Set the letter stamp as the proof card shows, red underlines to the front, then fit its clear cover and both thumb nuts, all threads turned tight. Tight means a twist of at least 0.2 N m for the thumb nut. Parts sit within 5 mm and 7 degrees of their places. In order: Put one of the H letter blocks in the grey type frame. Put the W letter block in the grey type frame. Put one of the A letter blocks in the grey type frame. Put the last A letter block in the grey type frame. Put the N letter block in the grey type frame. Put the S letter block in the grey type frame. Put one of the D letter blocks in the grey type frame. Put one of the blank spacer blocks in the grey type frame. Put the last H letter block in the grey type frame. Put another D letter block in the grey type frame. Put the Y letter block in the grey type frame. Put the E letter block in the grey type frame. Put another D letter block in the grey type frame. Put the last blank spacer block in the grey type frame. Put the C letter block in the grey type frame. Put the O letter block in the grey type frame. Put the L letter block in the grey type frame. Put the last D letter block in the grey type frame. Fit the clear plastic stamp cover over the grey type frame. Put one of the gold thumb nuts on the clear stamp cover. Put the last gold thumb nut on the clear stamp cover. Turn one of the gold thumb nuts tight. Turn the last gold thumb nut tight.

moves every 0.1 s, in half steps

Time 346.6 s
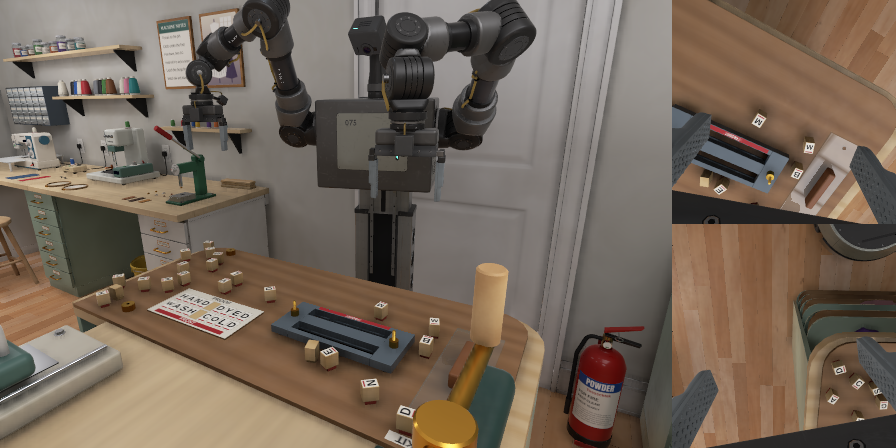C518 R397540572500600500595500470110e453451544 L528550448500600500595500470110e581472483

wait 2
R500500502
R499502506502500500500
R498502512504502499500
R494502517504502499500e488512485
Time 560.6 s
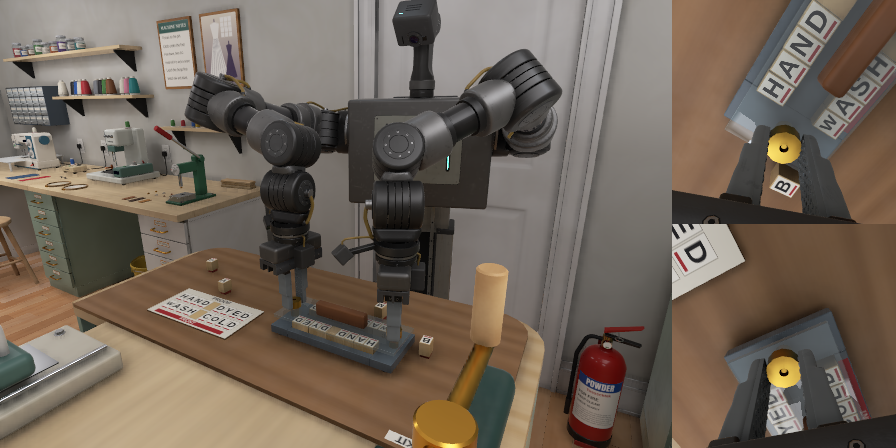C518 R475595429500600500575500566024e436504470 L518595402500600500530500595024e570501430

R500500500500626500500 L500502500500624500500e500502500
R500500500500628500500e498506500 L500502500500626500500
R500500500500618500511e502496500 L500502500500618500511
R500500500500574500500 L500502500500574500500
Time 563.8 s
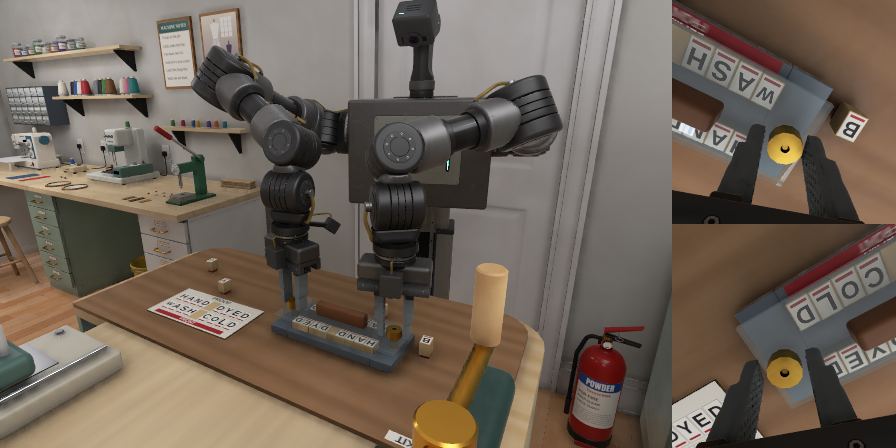C518 R475595429500600500571500430035e441493471 L518595402500600500598500478025e571510427

L502500500500470502500
hold
R500500500500500500500 L500500500500500500500
hold
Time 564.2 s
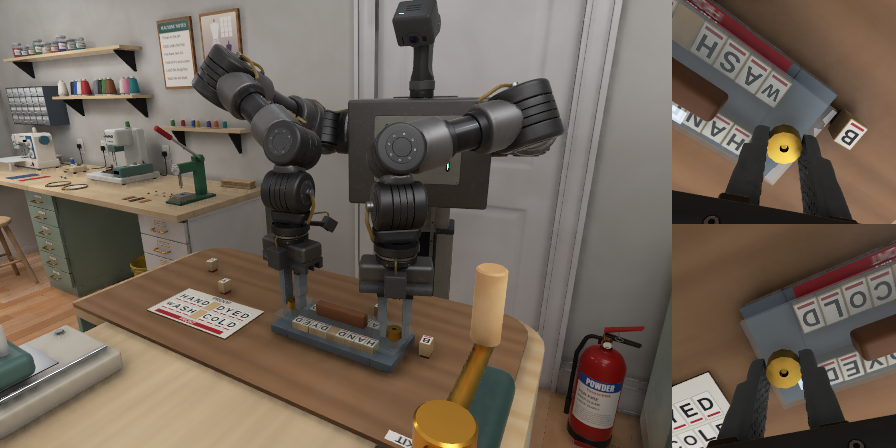C518 R475595429500600500575500434025e442493470 L518595402500600500599500484024e572511427

hold
hold
R500500500500550500500 L500498500500550500500
R500498500500598500500 L500498500500598500500e497474506
R500498500500622500500 L500498502500622500500
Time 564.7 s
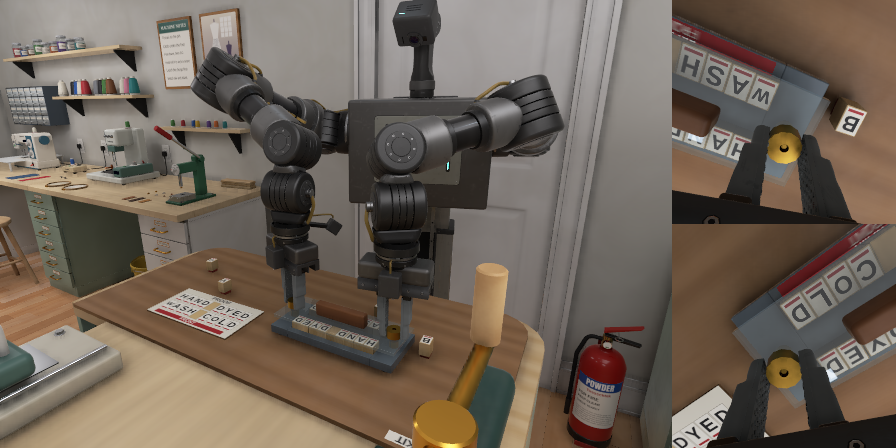C518 R475595429500600500550500414025e440495470 L518595402500600500588500453024e571509427

R500498500500626500500 L500498500500624500500
R500498500500628500500 L500498500500626500500e494466513
R502500500500626502500 L500498500500626500500
R502500500500626502500 L500498500500626500500e493476511
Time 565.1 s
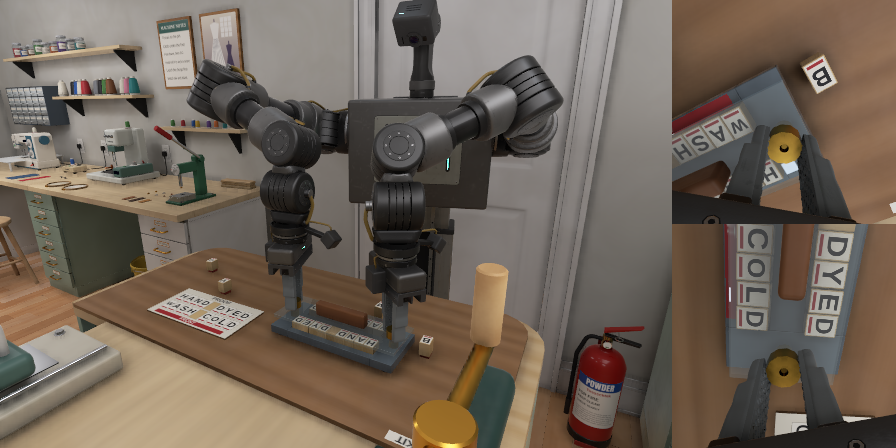C518 R475595429500600500465500406024e438500470 L518595402500600500521500402024e570503430

R502500500500626500500 L500498500500628500500e499490504
R502500500500628500500 L500498500500628500500e500496502
R500500500498624500500 L500498500500624500500e502496502
R500500500498624500500e498506500 L500498500500624500500e502498500
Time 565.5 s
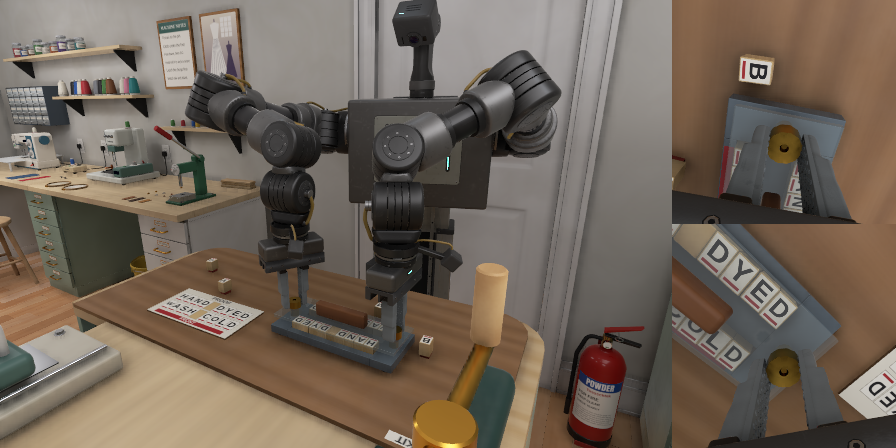C518 R475595429500600500405500468024e436504470 L518596402500600500436500423024e569502430

R500500500500624502500e502496500 L500498500500624500500e502500500
R500500500500628502500 L500498500500626502500e500498500
R500500500500626502500e504496499 L500498498500624502500e506500497
R500500500500626502500 L500498498500628500500e502500500
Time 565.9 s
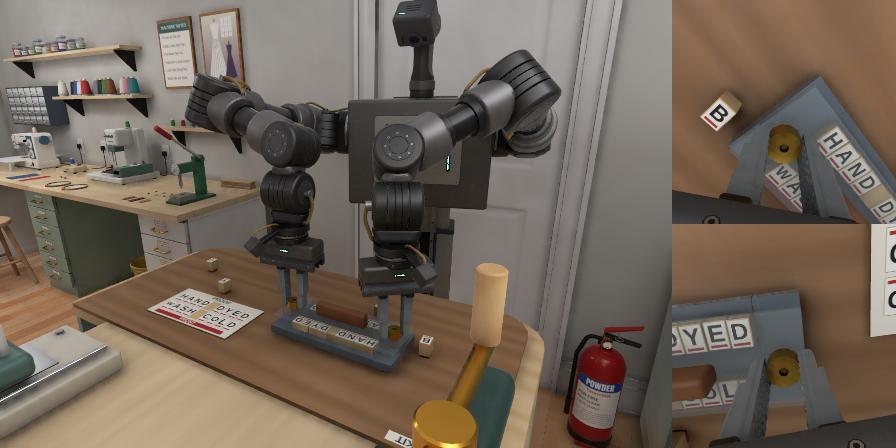C518 R475595429500600500410500544024e436504470 L518596402500600500401500489024e570502430

R500500500500624502500e500504500 L500498498500626502500e502500498
R500500500500626502500e502498500 L500498498500626502500e502498500
R500500500500626502500e502496500 L500498498500624502500e502498500
R500500500500626502500e502498500 L500498498498626502500e500500498
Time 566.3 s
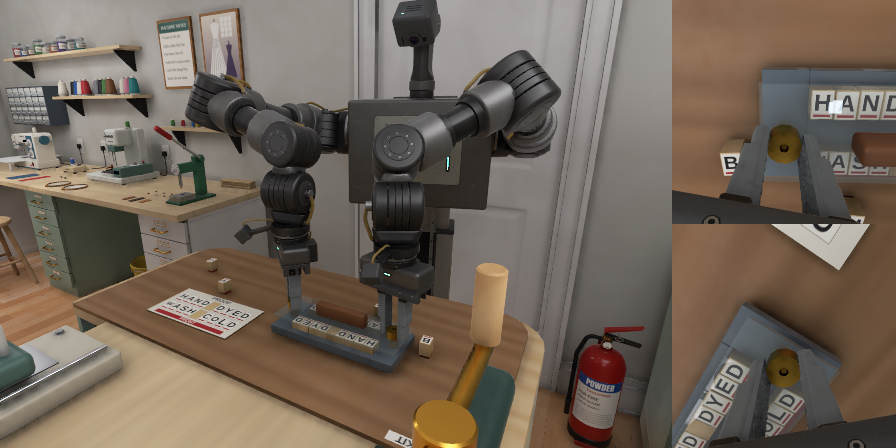C518 R475595429500600500487500599024e436504470 L518596402500600501436500577024e569502430

R500500500500626500500e502496500 L500498500498626502500e503502496
R500500500500626500500 L498498500500624502500e502502498
R500500500500626502500e502496500 L498500500500626502500e500500500
R500500502500624500500e502498500 L498500500500624500500e500496502
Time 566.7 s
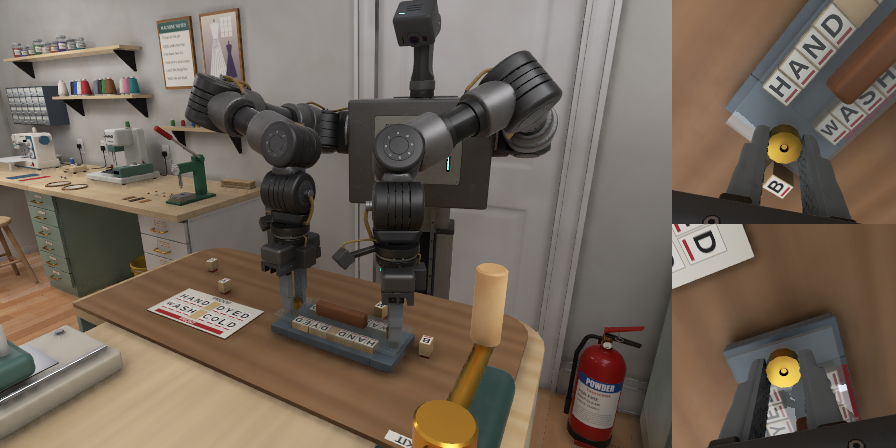C518 R475595429500600500569500573024e436504470 L518596402500600500519500598024e570502430

R500500502500626500500 L498500500500626500500e500500500
R500500502500626500500e498504500 L498500500500628500500
R500500502500618500511e502500500 L498500500500618500511e497488506
R500500502500574500500 L500500500500576500500
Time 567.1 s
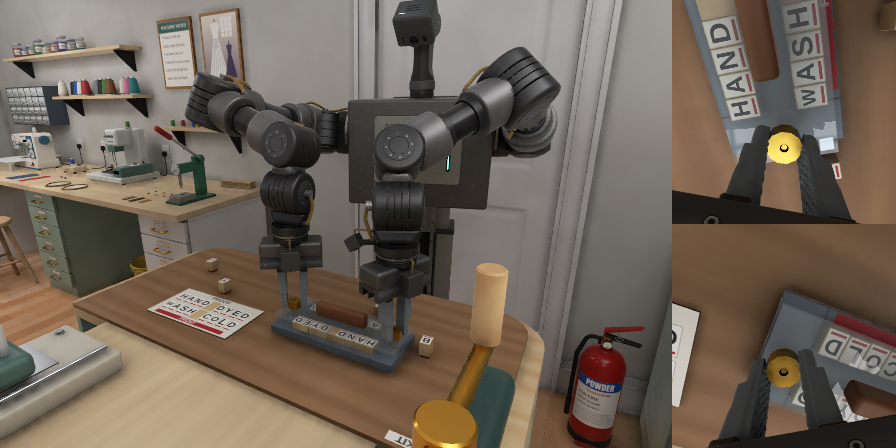C518 R475596429500600500600500495024e436504470 L518596402500600500587500549024e569500431

R500500502500518500500 L500500500500518500500
R500500500500452500500 L500500500500452500500
R500500500500404500500 L500500502500402500500
R502500500500380500500e514476498 L500500502500380500500
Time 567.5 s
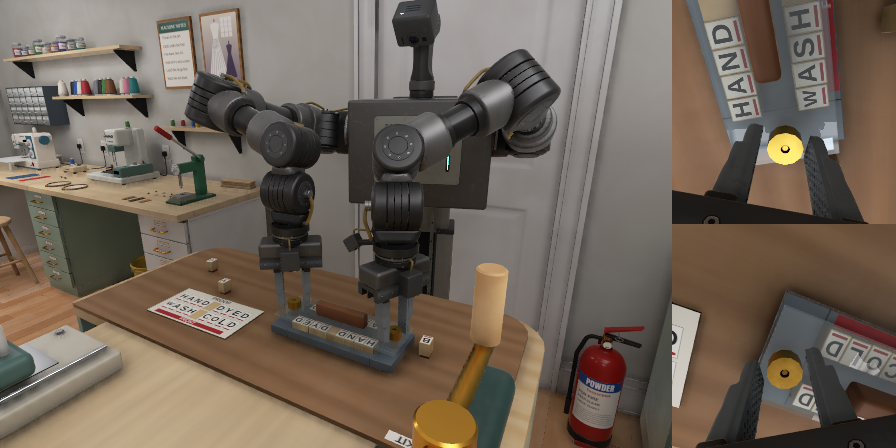C518 R475596429500600500599500515035e436503470 L518596402500600500575500566035e570502430

R500498500500374500500 L502500500500374500500
R500498500500374500500 L500500500500374500500
R500500502500376500500e512478500 L500500500500376500500
R500500500500376500500 L500500502500376500500e505518493
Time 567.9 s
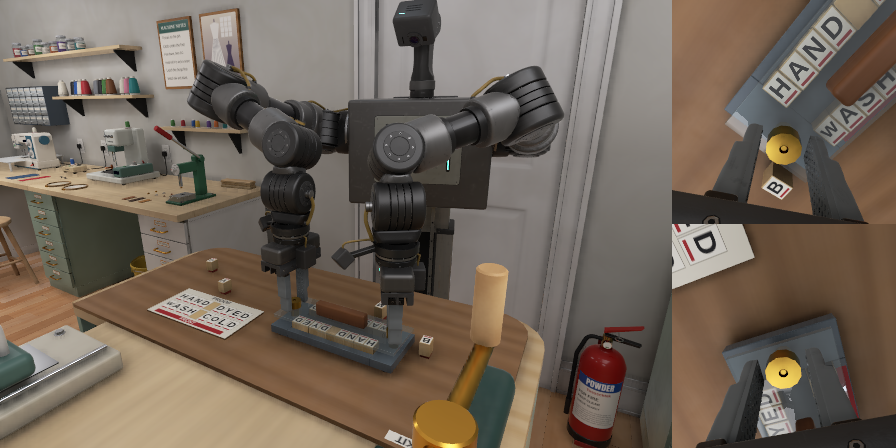C518 R475596429500600500551500586035e438498470 L518596402500600500497500600035e571508428

R500498500500376500500 L502498500500376500500e504504498
R502498500500374500500e508488501 L502500500500376500500e500498498
R500500502500374500500 L500500500500374500500e498502500
R498500500500376500500e500498500 L500500500500376500500e498500500
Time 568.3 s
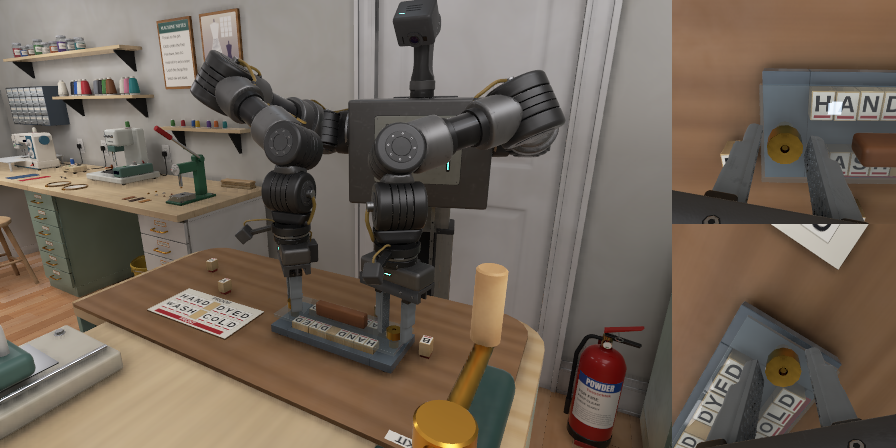C518 R475596429500600500466500594035e441495470 L518596402500600500421500561035e571509427

R498500500500376500500e496506501 L500500500500376500500e498498500
R500500500500374498500 L500500500500376500500e500500500
R500500500500376500500e498504500 L500500502500376500500e498500500
R502498500500374500500 L500500502500374500500e500500500
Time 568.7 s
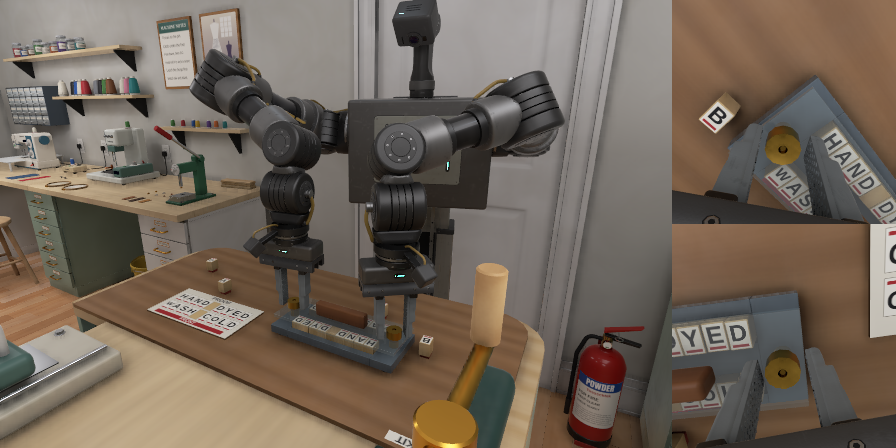C518 R475596429500600500406500534035e440495470 L518596402500600500402500479035e571509427

R502500500500374500500e498504498 L500498500500374500500e498500502
R500498500500376500500 L500500500500376500500e500500500
R498500500500374500500e498502500 L500500500500374500500e500500500
R500498500500374500500e498504500 L500500502500374500500e500500500
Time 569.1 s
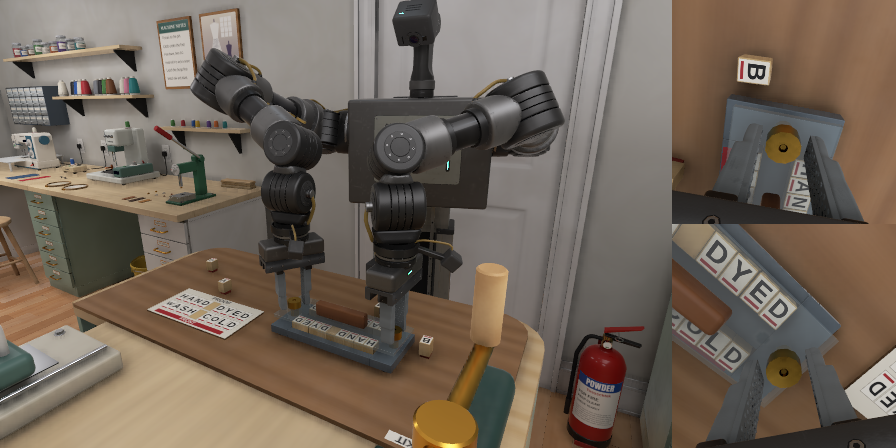C518 R475596429500600500414500449035e441495470 L518596402500600500454500411035e571509427

R500500500502376500500 L502498500500374500500e502500500
R500500500502376500500e498504500 L500500500500374500500e500498500
R500500500500374500500 L500500500500376500500e498496502
R500500502500376498500e496504501 L500500500502376500500e500500500
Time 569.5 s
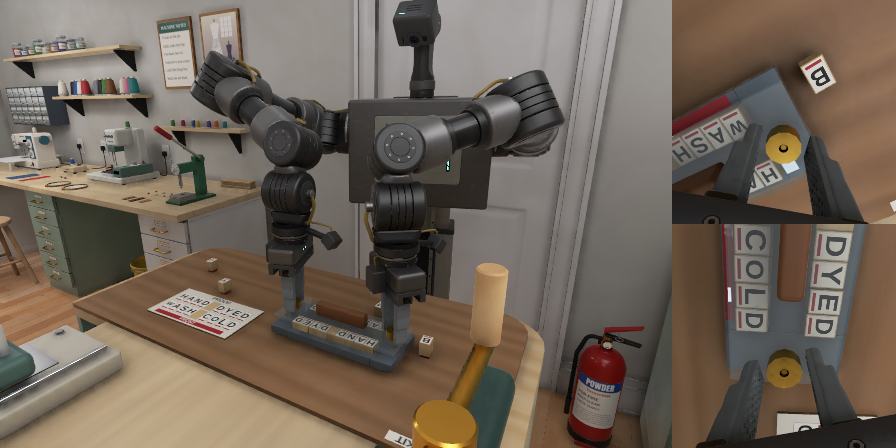C518 R475596429500600500485500401035e440495470 L518596402500600500540500408035e571509428

R500498500500376498500 L500498502502376500500e502500500
R500500500500376500500e504494499 L500500500500376500500
R502500500500382500481 L500500500500382500481
R502500500500424500500 L500500500500424500500
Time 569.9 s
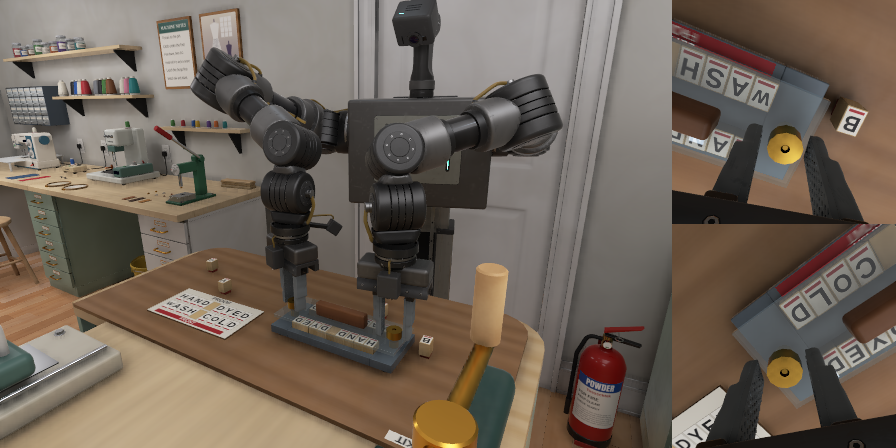C518 R475596429500600500557500418035e441494470 L518596402500600500592500461035e571511427

R500500500500468500500 L502500500500468500500
hold
hold
hold
hold
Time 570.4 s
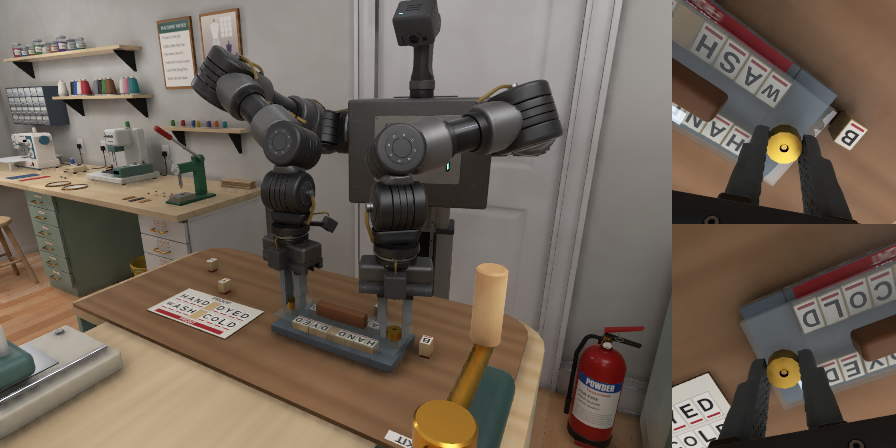C518 R475596429500600500575500434024e441493470 L518596402500600500599500484025e571512427

hold
R500500500500550500500 L500500500500550500500
R500500500500598500490 L500500500500598500500
R500500500500624500500 L500500500500624500500e497468508
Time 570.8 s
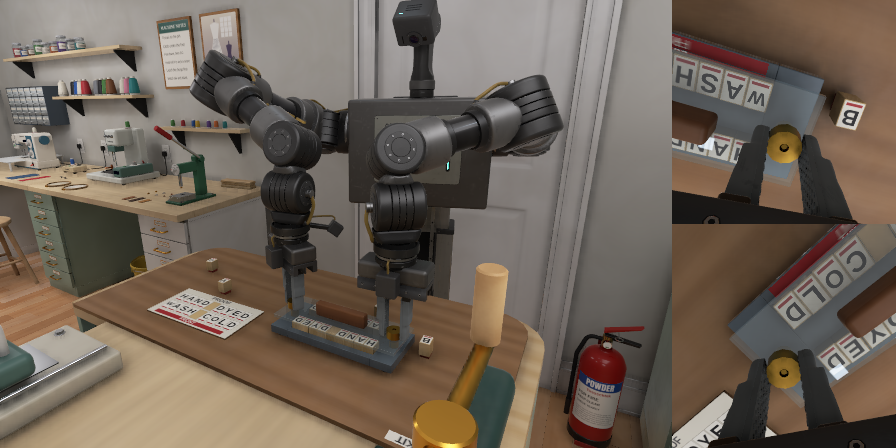C518 R475596429500600500540500408024e440495470 L518596402500600500583500444024e571510427

R500500500500626500500 L500500502500626500500
R500500500500626500500 L500498502500624500500
R500500500500626500500e492518499 L500498500500624500500
R500500500500626502500 L500498500500626500500
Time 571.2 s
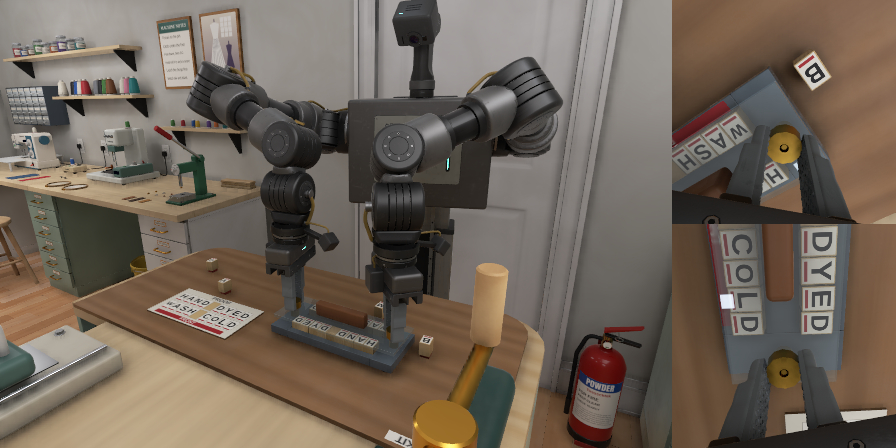C518 R475596429500600500455500411024e437500470 L518596402500600500510500400024e570504429

R500500500500624502500 L502498500500626500500e499484506
R500500500500628500500 L502498500500628500500
R500500500500628500500 L502498500500626500500e502494502
R500500500500624500500e496510501 L500498500498624500500e502502498
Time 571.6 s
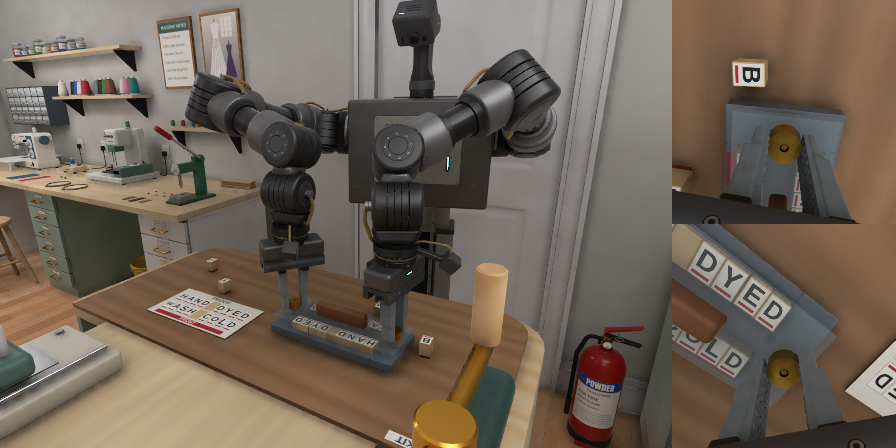C518 R475596429500600500402500479024e436504470 L518596402500600500429500430024e569501430

R500500502500626500500e502498500 L500498500500626500500e504504498
R500500502500626502500 L500500500500626502500e502502498
R500500502500628502500e502496500 L500500500500626502500e504500498
R500500500500628502500 L500500498500626500500e502500500
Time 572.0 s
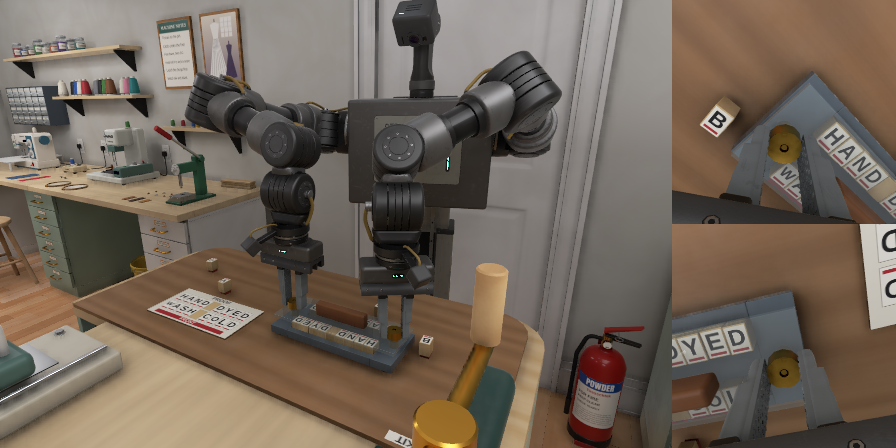C518 R475596429500600500421500562024e436504470 L518596402500600500400500509024e570502430

R500500500500626502500e502500500 L500500498500628500500e502500500
R500500500500626500500e502496500 L500500498500628502500e502498500
R500500500500622500500 L500500498500622502500e502498500
R500500500500594500500 L500500500500592500500
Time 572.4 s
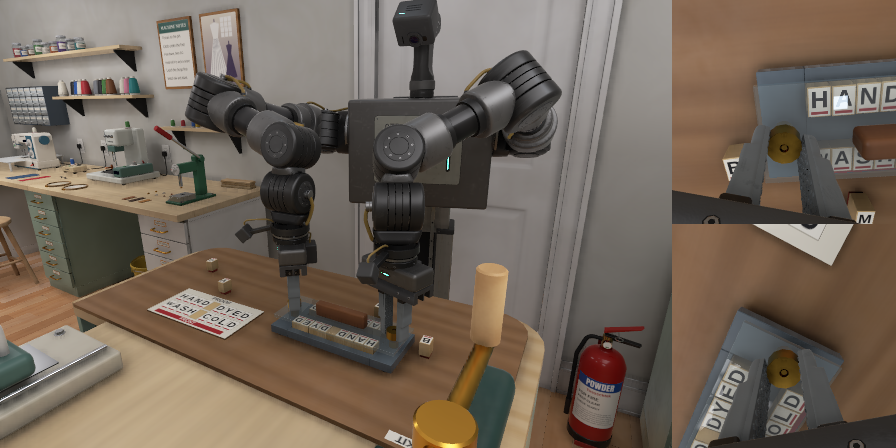C518 R475596429500600500494500600024e436504470 L518596402500600500441500581024e570502430

R500500500500490500500 L500500500500490500500e500500500
L500500500500460500500
hold
hold
hold
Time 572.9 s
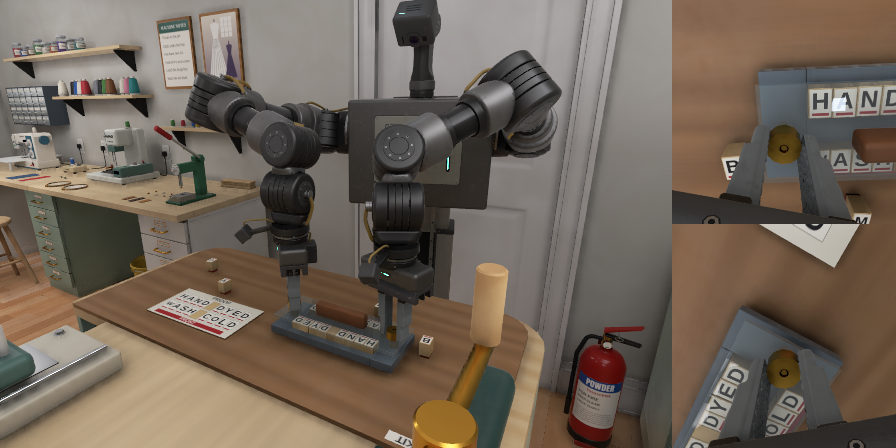C518 R475596429500600500482500598024e436504470 L518596402500600500432500574024e569502430

R500500500500512500500 L500500500500510500500
R500500500500524500500 L500500500500524500500e502504498
R500500500500532500500 L500500500500532500500
R500500500500532500500 L500500500500532500500
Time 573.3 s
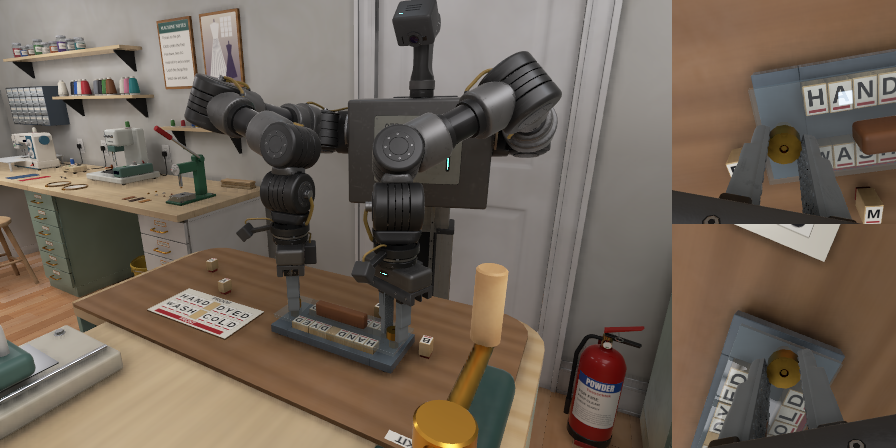C518 R475596429500600500494500600024e435505470 L518596402500600500442500581024e570502430

R500500500500534500500 L500500500500534500500
R500500500500532500500e504494499 L500500500500532500500e502502500
R500500500500522500500 L500500500500522500500
hold
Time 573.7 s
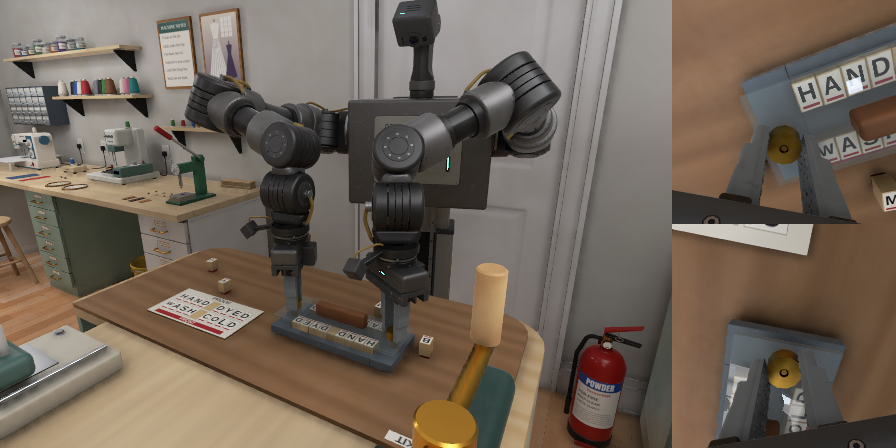C518 R475596429500600500513500599024e435504470 L518596402500600500459500591024e569502430

hold
R500500500500502500520 L500500500500502500520
hold
hold
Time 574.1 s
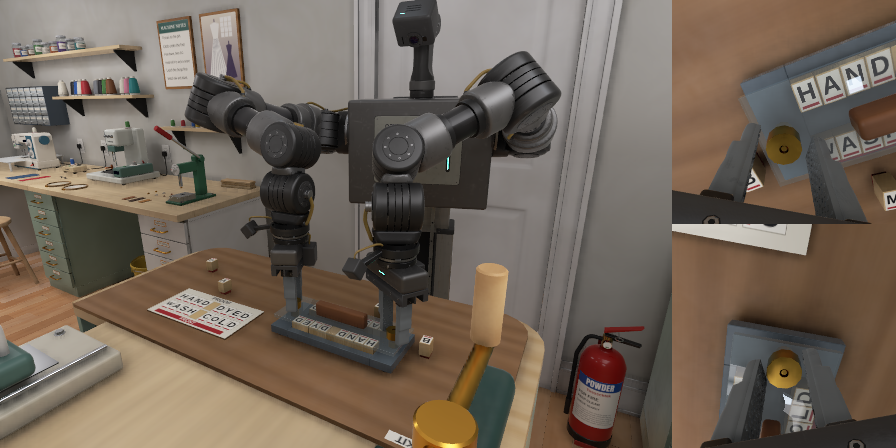C518 R475596429500600500514500599030e435504470 L518596402500600500459500591038e569502430

hold
R500500500500502500500
hold
R500498500 L502498502
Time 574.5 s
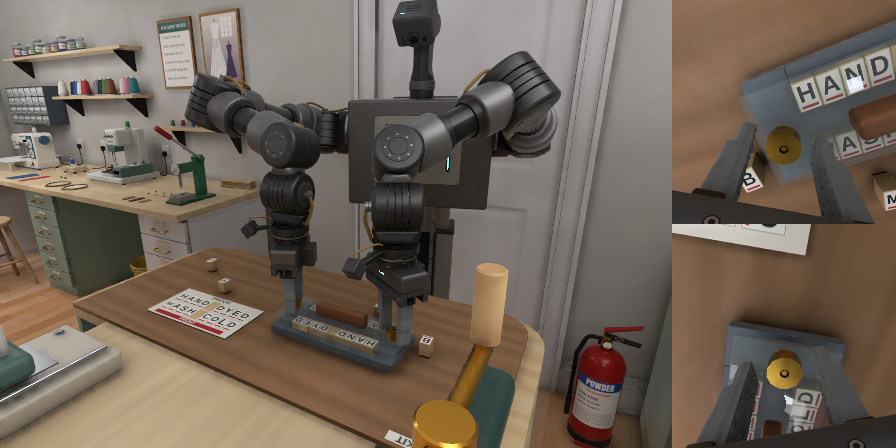C518 R475596429500600500515500599044e435504470 L518596402500600500460500592044e569502430

R500488500 L502488502
R500476500 L506474499
R501466504 L526458499
R502462512e502462512 L550450500
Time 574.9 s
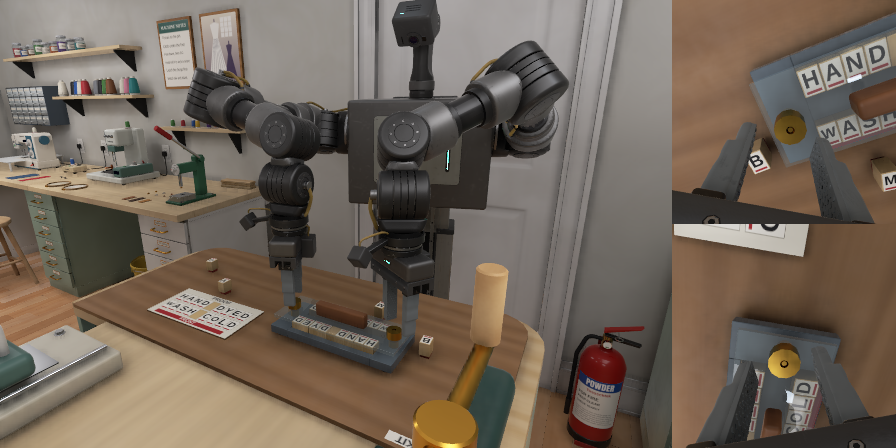C518 R474591429500600500515500599044e435502471 L521590402500600500460500591044e572498430

R502460532e493450523 L585452499
R503460558e482452533 L611460498
R505458588 L625466498
R504454606 L627468498
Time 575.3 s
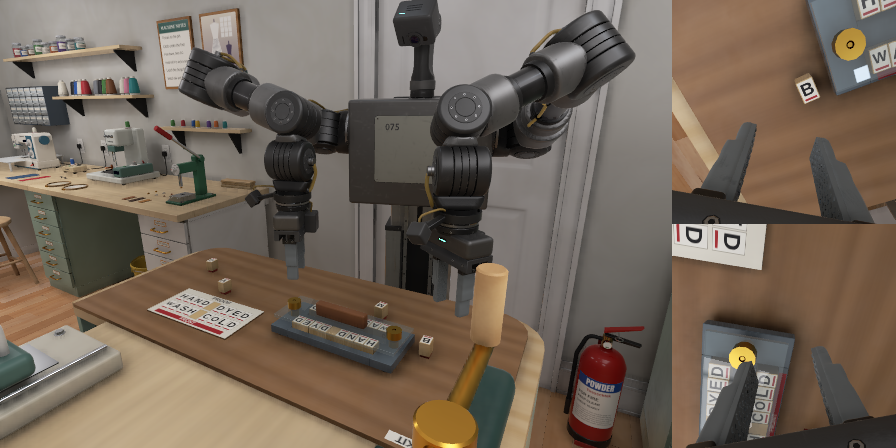C518 R475584439500600500515500599044e432493477 L540583401500600500460500591044e593489426

R502458607 L629472497
R501466589 L623476498
R502478564 L615480497
R503486538e494482519 L595484498
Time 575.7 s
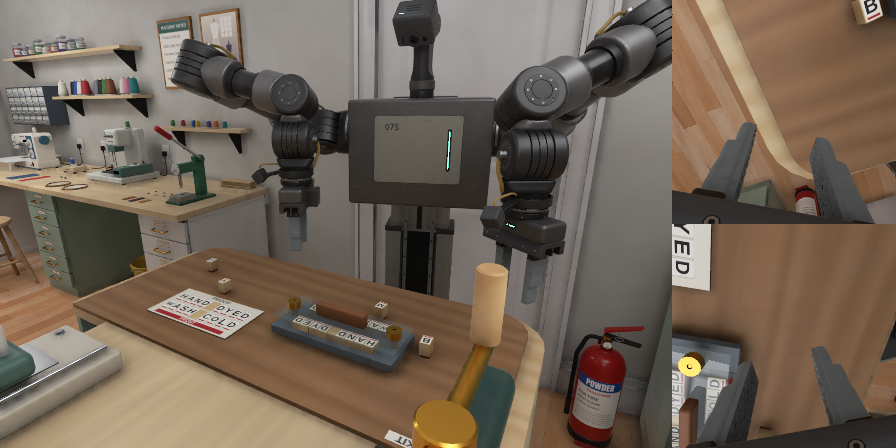C518 R476577458500600499515501599044e425488487 L565578401500600500460500592044e616483426

R500496518 L568490497e565500506
R499498506 L542494499e544510500
L518496500
hold
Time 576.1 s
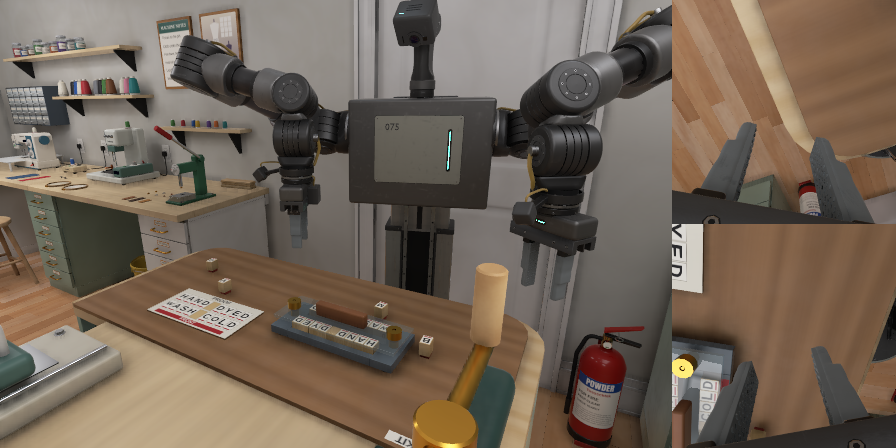C518 R476576460500600500515500599044e425486488 L575576400500600500460500592044e627484427

hold
hold
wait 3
R502500500
hold
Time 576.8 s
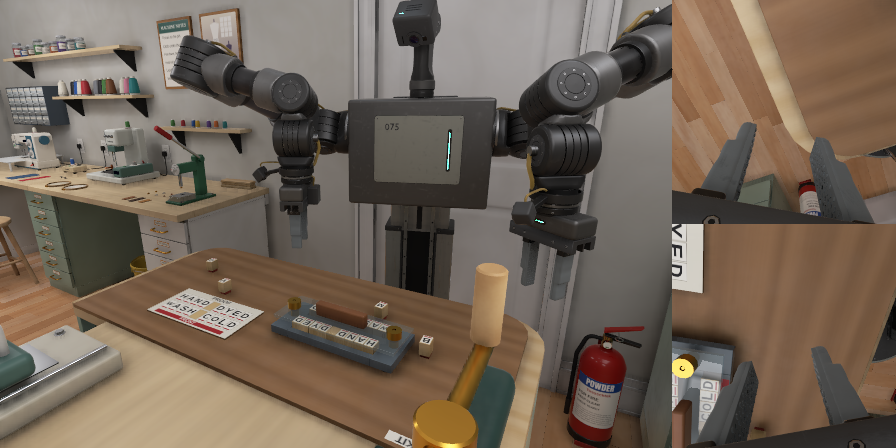C518 R476576460500600500515500599044e425486488 L575576400500600500460500591044e626484427

hold
hold
hold
hold
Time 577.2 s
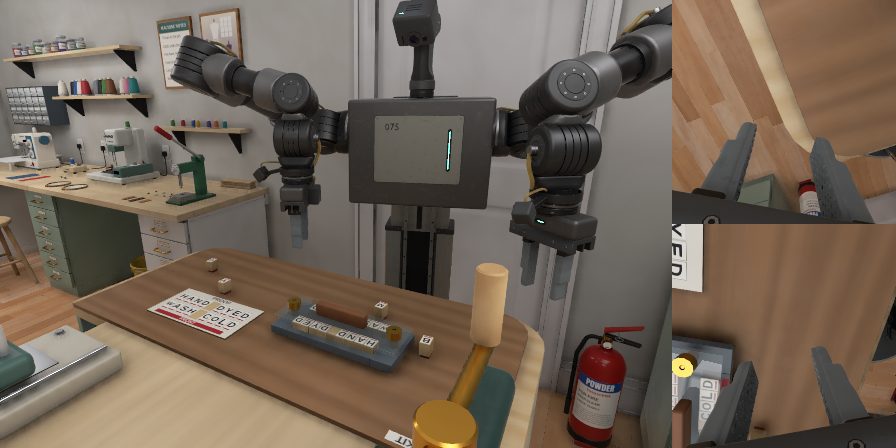C518 R476576460500600500515500599044e425486488 L575576400500600500460500591044e626484427

hold
hold
hold
hold
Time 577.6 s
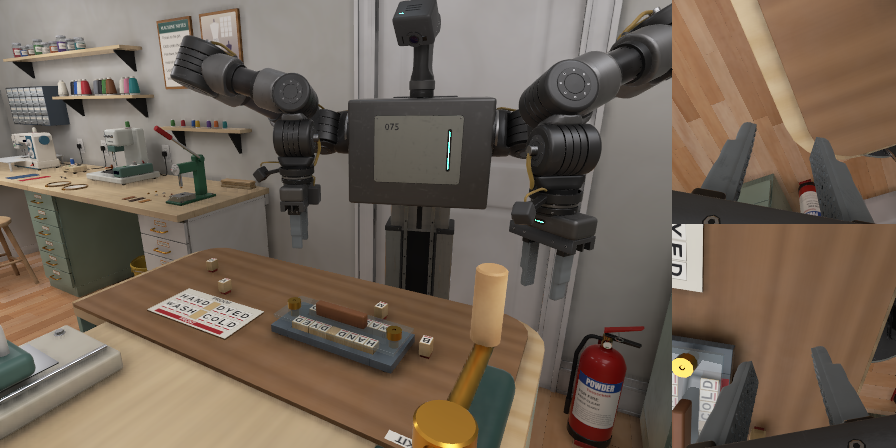C518 R476576460500600500515500599044e425486488 L575576400500600500460500592044e626484427

done
